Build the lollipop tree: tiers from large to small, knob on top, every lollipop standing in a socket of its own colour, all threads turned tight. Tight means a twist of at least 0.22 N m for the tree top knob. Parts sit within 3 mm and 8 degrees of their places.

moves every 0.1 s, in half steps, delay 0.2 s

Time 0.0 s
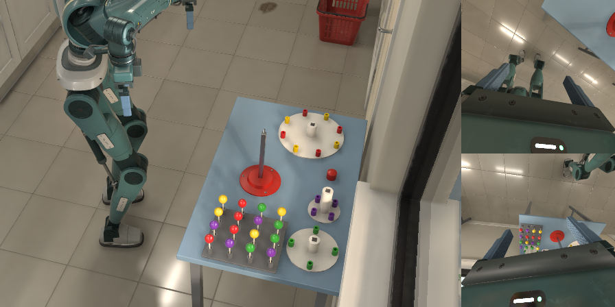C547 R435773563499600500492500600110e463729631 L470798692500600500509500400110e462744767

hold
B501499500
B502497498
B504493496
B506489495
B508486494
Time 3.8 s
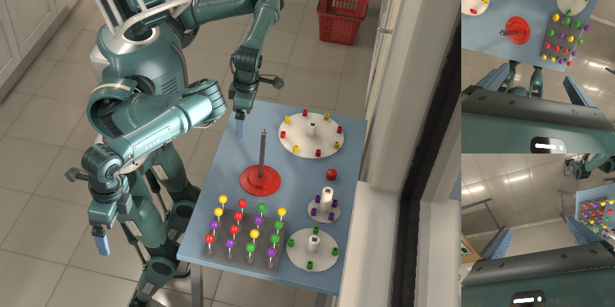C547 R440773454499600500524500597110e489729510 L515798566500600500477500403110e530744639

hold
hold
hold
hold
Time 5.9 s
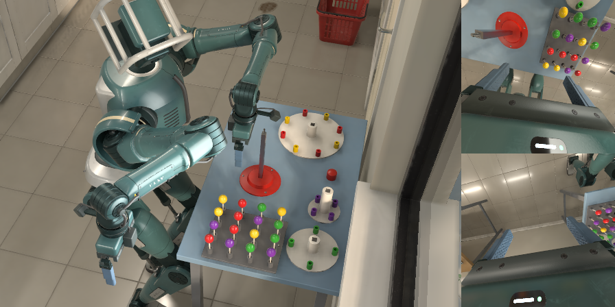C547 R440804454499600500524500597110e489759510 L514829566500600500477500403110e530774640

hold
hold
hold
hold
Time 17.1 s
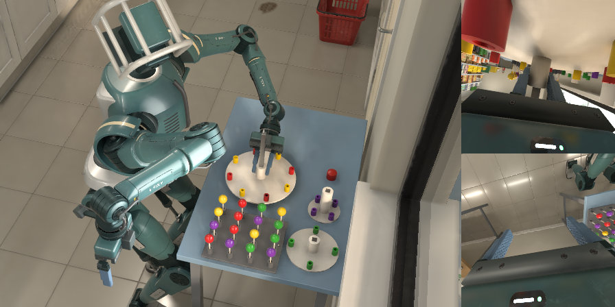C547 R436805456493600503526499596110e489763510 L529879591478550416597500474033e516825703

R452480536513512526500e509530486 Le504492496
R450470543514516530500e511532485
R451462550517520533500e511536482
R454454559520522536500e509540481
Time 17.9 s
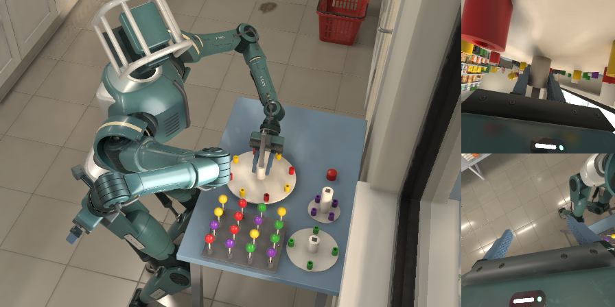C547 R418788479454582534556497583110e494779503 L529879591478550416597500474033e517824702

R523414593518544549500e502564476
R550412598515550552500e500568476
R576420598509554551500e495568477
R603426598502558555500e500558492
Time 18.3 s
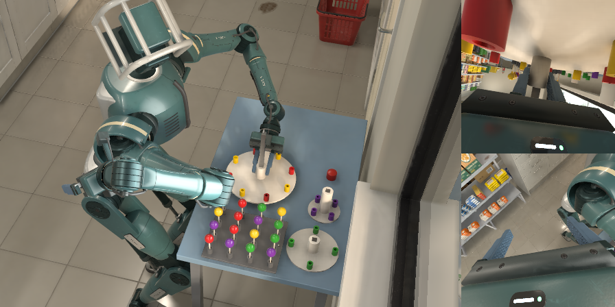C547 R423770500445557561579512560110e494792498 L529879591478550417597500474033e517824702

R625434597490558563500e508548506
R639446601480554570500e515540516
R644458607476552574500e515534519
R627458598486548567500e497530497
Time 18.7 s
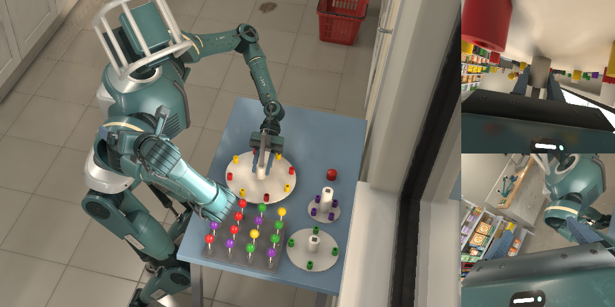C547 R449756522453539579581555521110e496803498 L529879591478550416597500474033e517824702

R597446571506542548500e468522459
R575442540523538528500e439512428 Le499504499
R580444525528540518500e427508420
R600452511531546513500e416506423
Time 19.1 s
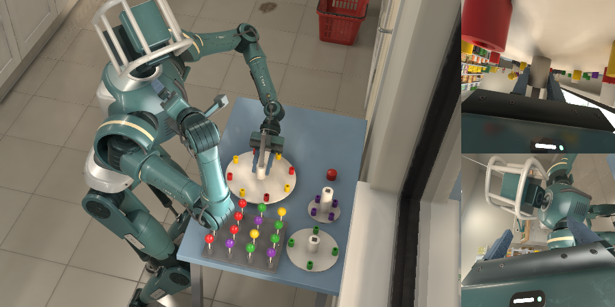C547 R472746538468523592557582499110e490808491 L529879591478550416597500474033e517824702

R618464495529552508500e411500430
R630482476525558504500e408502438
R639498451521564500500e403500445
R626500433520562487500e403494453
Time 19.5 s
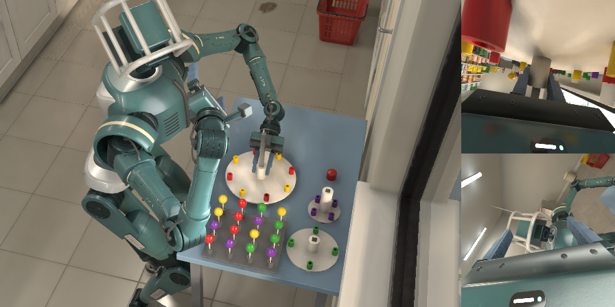C547 R498740537504503600550586495110e472809476 L529879591478550416597500474033e517825702

R579486435523546466500e418498467
R534480445519530453500e430508477
R505510441503522456500e426514481
R494552432487524468500e413512482
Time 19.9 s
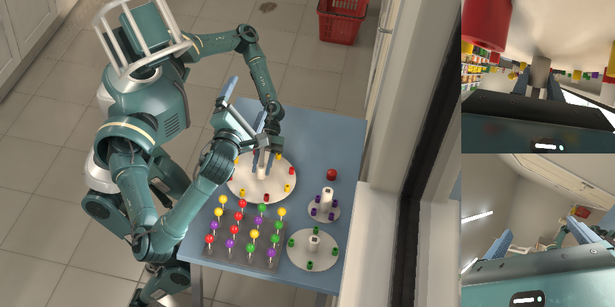C547 R516739524535484592565575488110e454809469 L529879591478550416597500474033e517825702

R487574436474522478500e407508488
R481576447467518482500e408490492
R479568459465514483500e417476498
R479562471464510484500e423470502
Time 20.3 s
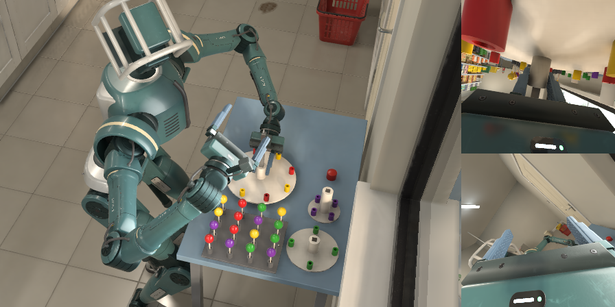C547 R513752510546490588575557467110e434810466 L529879591478550416597500474033e517824702

R480554481464504487500e435458506
R479548489462500488500e443454509
R480544496464498490500e453448514
R484540504465494489500e461444514
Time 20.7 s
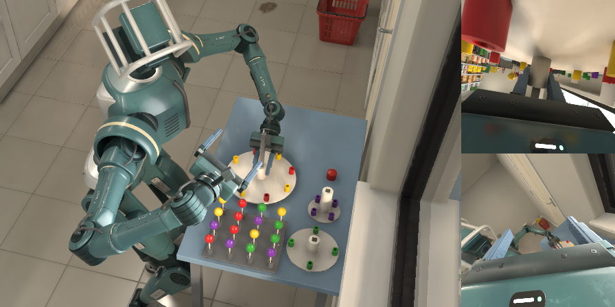C547 R508765505550509586579537451110e419801467 L529879591478550416597500474033e517824702

R487536509466490490500e472442514
R488530514469488493500e481444515
R489526515472486493500e488440516
R492526518473484495500e494444517
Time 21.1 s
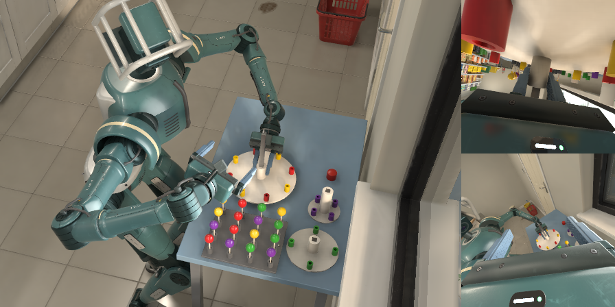C547 R505773507545527585584518449110e412789470 L529879591478550417597500474033e517824702

R493524520476484495500e499446517
R495522518480482496500e504452516
R496520517485484498500e509458513
R498518518485484498500e509462513
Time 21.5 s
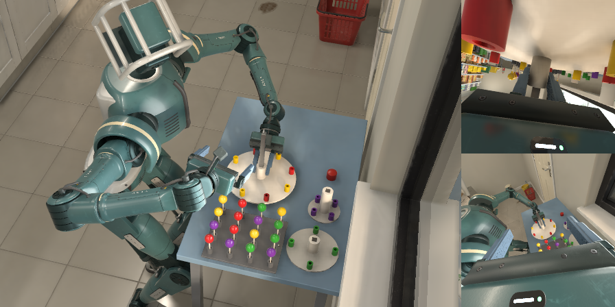C547 R503778511535540584591507459110e412777474 L529879591478550417597500474033e517824702

R499514517487486498500e511468512
R499512514490488498500e511472512
R500510511493490498500e509476510
R501508510494492500500
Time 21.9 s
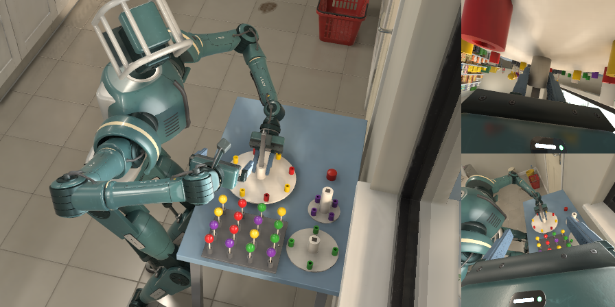C547 R502781514527548584595501469110e414770476 L529879591478550417597500474033e517824702

R501506507497494500500
R500504503497496500500
hold
R500500500
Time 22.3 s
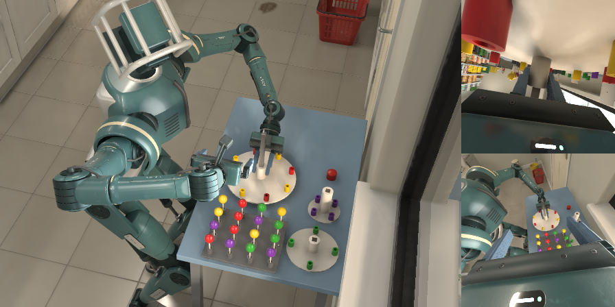C547 R502782516523550583596500474110e416767477 L529879591478551417597500474033e517824702

hold
hold
L499504499500500500511
R500502500501500499460 L500502503500500500528
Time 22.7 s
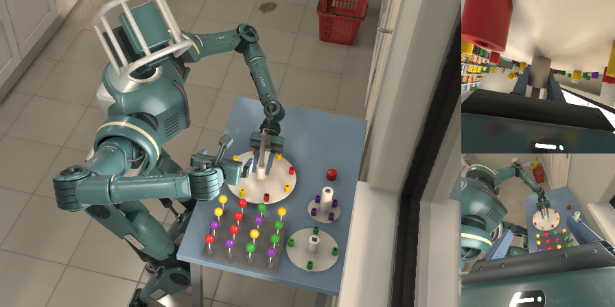C547 R502782516523550583596500474110e416767477 L529879591478551417597500474033e517824702

R496512498505502493460 L505488517
R490526498508502488460e474546483 L507476534
R493548498514504479461e468572477 L512468546
R504568502517504474500e470580479 L515464554
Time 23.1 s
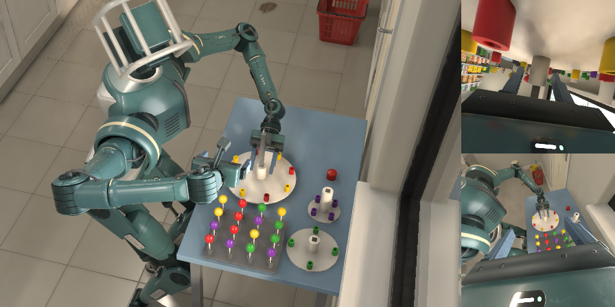C547 R501785516526546585596496473092e413773475 L530877595478551417597500474061e515823705

R525582507515504472500 L518454567
R543586509512504478500 L521448579
R556588511511504485500 L522454583
R562584511506502489500 L519464577
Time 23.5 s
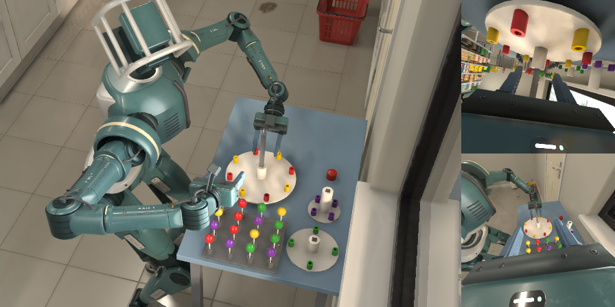C547 R506802517536530588593481469062e411789470 L534867610478551417597500475061e506817715

R566580510503502494500 L516478564
R569578510 L512494549
R572576510499502501500 L507512529
R574574513497500506500 L502522511
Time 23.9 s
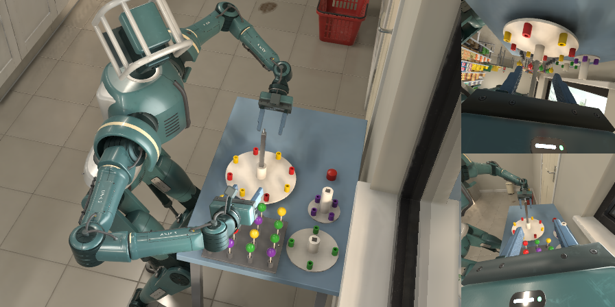C547 R520820520538525589592478467062e424813467 L537862624478551417597500475061e499813721

R576574515495498510500 L500518503
R576574515492498512500
R574574513491498514500
R577576513489498515500
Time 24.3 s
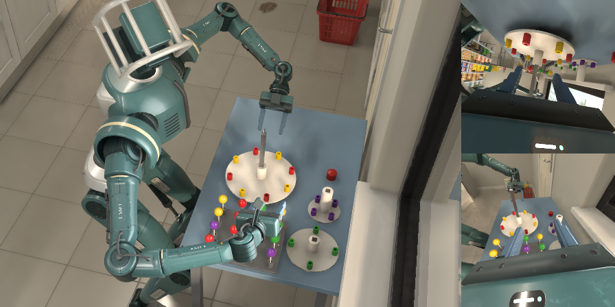C547 R537837523535530589593482469062e443831471 L538865625478551417597500474061e499814721

R576574512488498516500
R576574512486498521500
R573574512485498522500
R569572510486498521500
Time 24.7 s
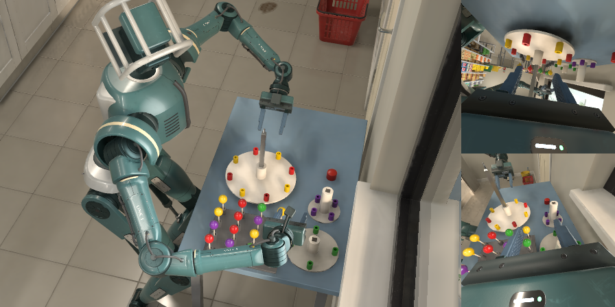C547 R553853526528542586596492473062e463836479 L538865625478551417597500474061e499814721

R559564508491500514500
R549550506
R535538503
R524524502
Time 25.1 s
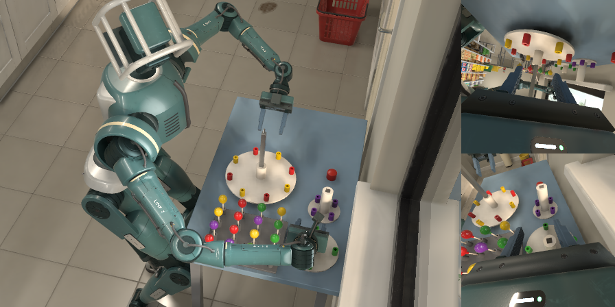C547 R566867528522551583597501475062e480836490 L538865625478551417597500474061e499814721

R511512500
hold
hold
hold
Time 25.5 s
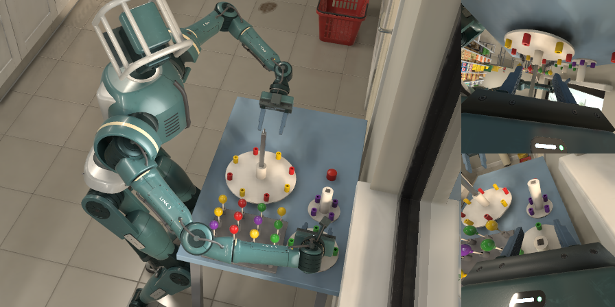C547 R569870529522551583597500474062e483836494 L538865625478551417597500474061e499814721

R499520501
R498540504499498501500
R497552506
R498552504500498500486
R499546501
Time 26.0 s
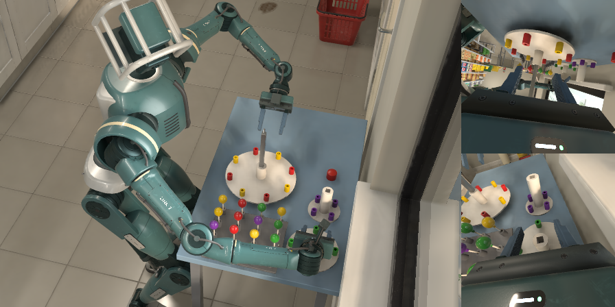C547 R569876529521551583597501475062e484838496 L538865625478551417597500474061e499814721

R500530500
R500516500
hold
hold
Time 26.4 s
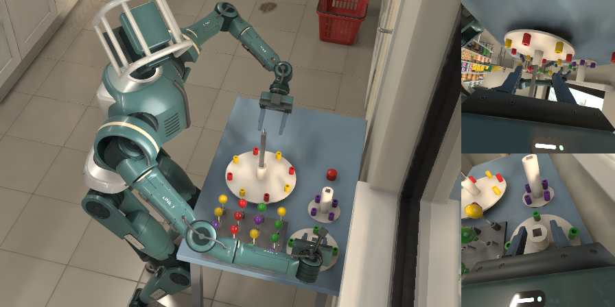C547 R569884530521551584597501476048e486840499 L538865625478551417597500474061e499814721

R499500499499500501460
R499500499499500501460
R500500500500500500460
R500500500500500500461
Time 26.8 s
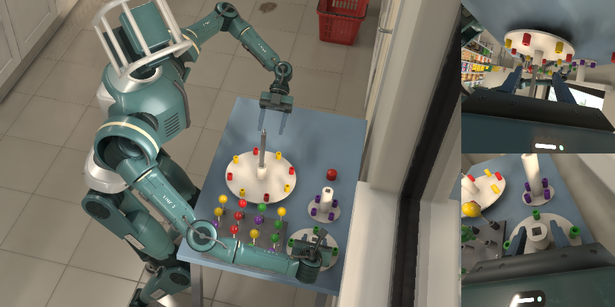C547 R569885530520552583597501476044e486840499 L538865625478551417597500474061e499814721

hold
hold
R500496500
R501478499
R501456501
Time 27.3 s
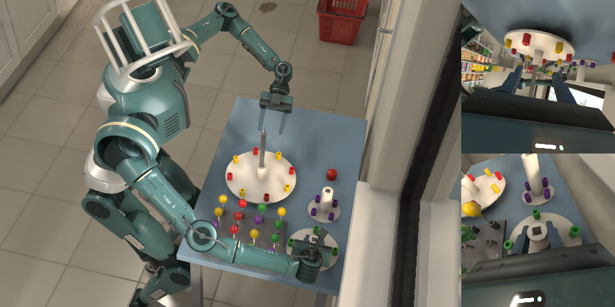C547 R568885530520552583597501476034e485840499 L538865625478551417597500474061e499814721

R502434511
R502420523501500499500
R503408533
R503404538
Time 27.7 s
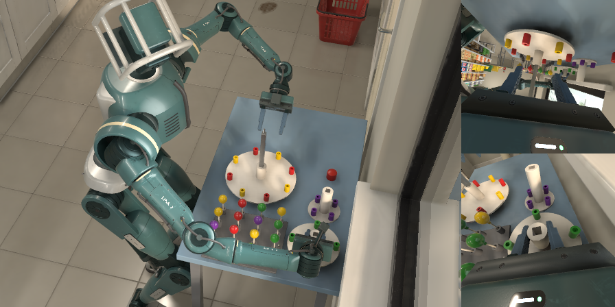C547 R569874531520552583597501476034e483837494 L538865625478551417597500474061e499814721

R504402543
R502404544500502500500
R498408548
R492410553
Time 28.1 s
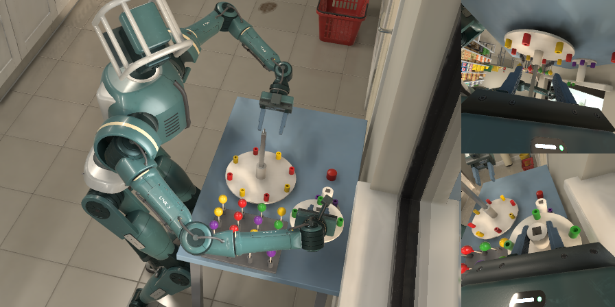C547 R570853540521552583597501475034e484831491 L538865625478551417597500474061e499814721

R485414560501500499500
R475424564e500476492
R464434571e500478492
R454446574e498484491
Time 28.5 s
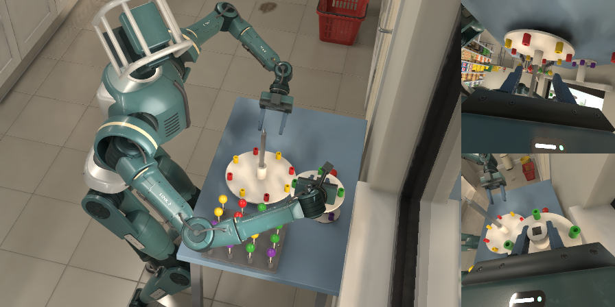C547 R568834552522552582597500474034e485825490 L538865625478551417597500474061e499814721

R447456578
R441466578
R437476579
R436484578
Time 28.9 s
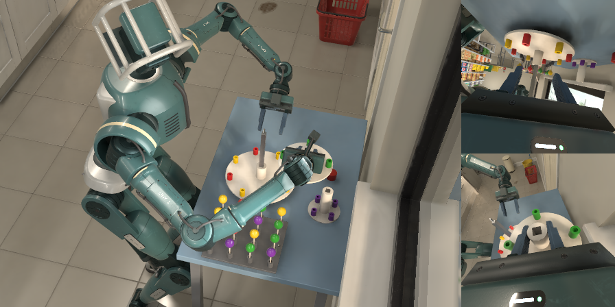C547 R557823569523552582596500474034e484822488 L538865625478551417597500474061e499814721

R436486578500502500500
R436488578
R442490570
R449494560
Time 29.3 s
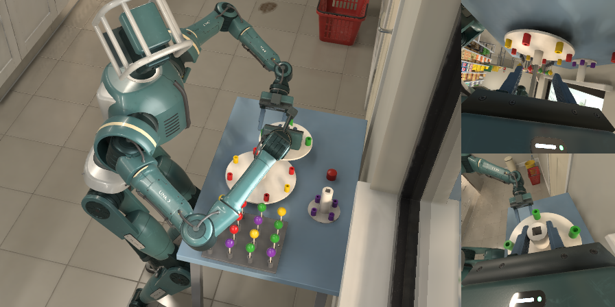C547 R543819586524552582596499472034e486820489 L538865625478551417597500474061e499814721

R461500546
R475504529
R488512514
R496518504
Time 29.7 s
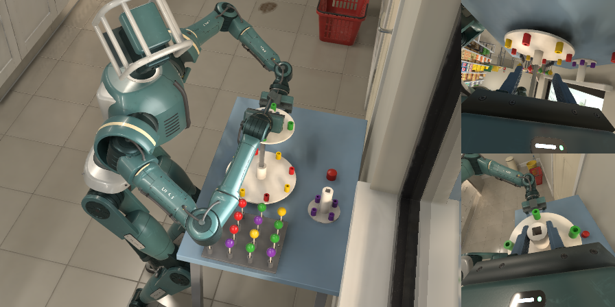C547 R533819598524552582596499472034e489819491 L538865625478551417597500474061e499814721

R500514500
hold
hold
hold
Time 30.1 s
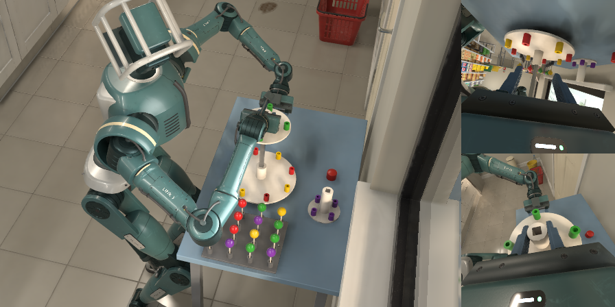C547 R532822600524552582596499472034e488821492 L538865625478551417597500474061e499814721

R499516499501500501500
R499532499
R499534499
R499528499499500501500
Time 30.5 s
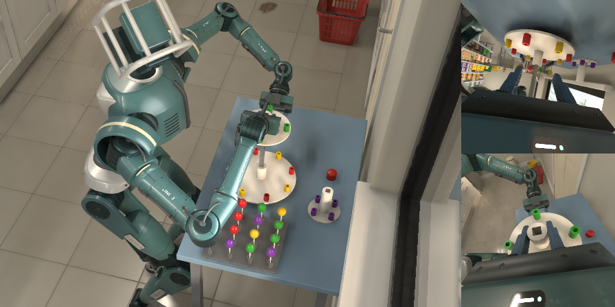C547 R532825599524551582596500472034e487823491 L538865625478551417597500474061e499814721

R500528500
R500532500
R500550500
R500570500
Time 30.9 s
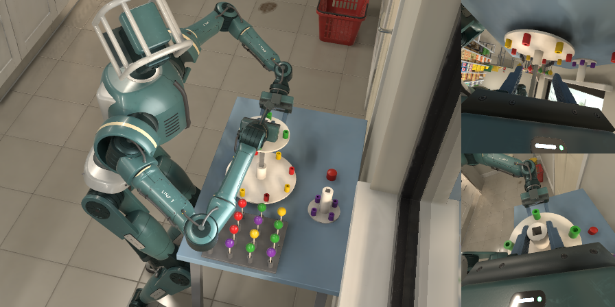C547 R532832599523552582596500472034e486826491 L538865625478551417597500474061e499814721

R500578500
R499582499
R499576499
R500574500
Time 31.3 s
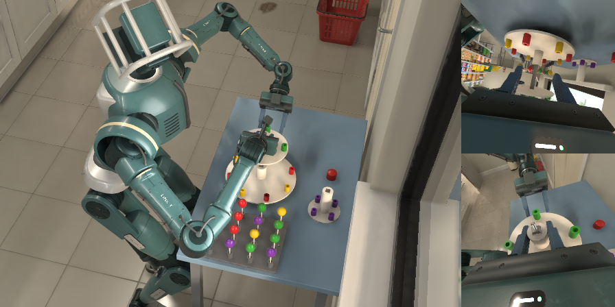C547 R532848599523552582596500473034e481835491 L538865625478551417597500474061e499814721

R501564499
R500552500
R500538500
R500526500
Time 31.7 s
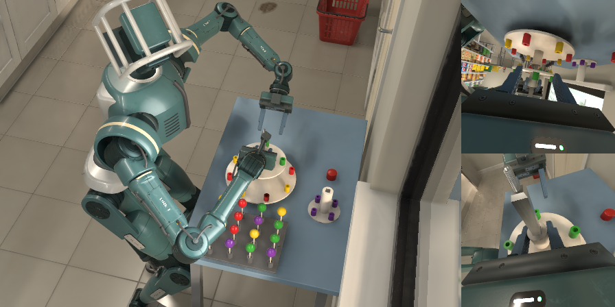C547 R531863599523552582596500473034e477841492 L538865625478551417597500474061e499814721

R499512499
hold
hold
R500502500
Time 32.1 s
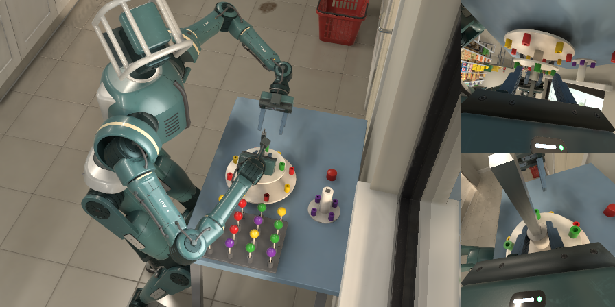C547 R531866599523552582596500473034e476843492 L538865625478551417597500474061e499814721

R500504500500500500511
hold
hold
hold
R500496497500500500517 L501496499
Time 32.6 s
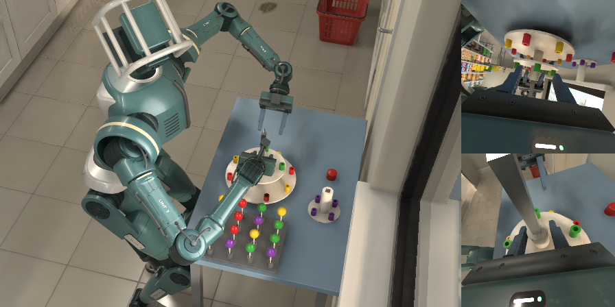C547 R531867599523552582596500473045e476843492 L538865625478551417597500474061e499814721

R496486484 L506482492503500500500
R492476467 L512470481504500499500
R486470456e478470464 L527466456507500499500
R485466448e472466461 L543472431509500498500e564494455
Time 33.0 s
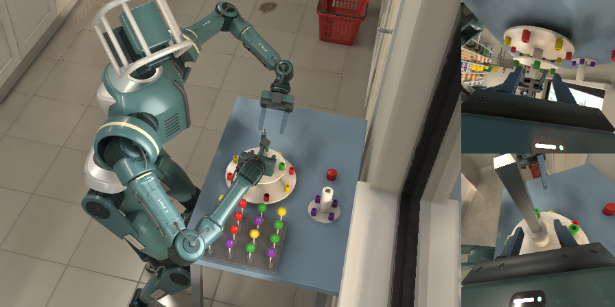C547 R530864596523552582596500473062e474841489 L539862623478552418597500474061e500813720

R483466437 L553482419511500498500e575494440
R481470426 L555488415513500496500
R478482417 L553494413513500496500
R480492416 L556500413513500496500
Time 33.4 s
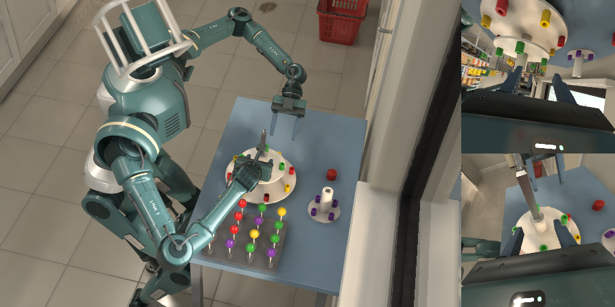C547 R527857582523552582596500473062e465834479 L550857607479559422597501474061e516813707

R483498431 L555502415514498495500
R487506450 L555502415513498493500
R493516469 L556502413512500495500
R498522486 L555504415513500496500
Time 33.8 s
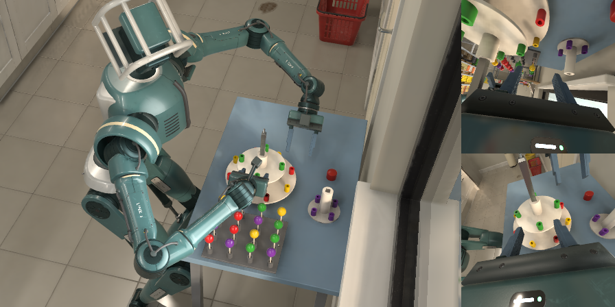C547 R523856567523551583596501473062e452830473 L562857588481567429597500474061e529811687

R499516496 L555506417513500496500
L552508420510498496500
L544512433507498496500
L535514446507500496500
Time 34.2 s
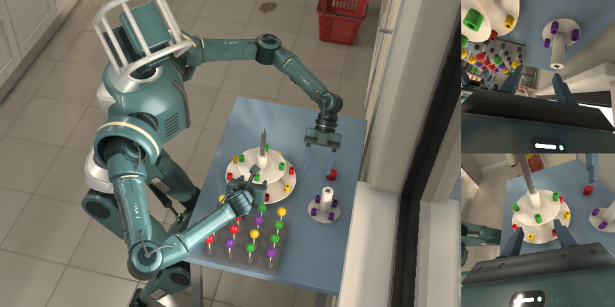C547 R522859565523551583596501473062e451831473 L574859569482574435597500474061e536810662

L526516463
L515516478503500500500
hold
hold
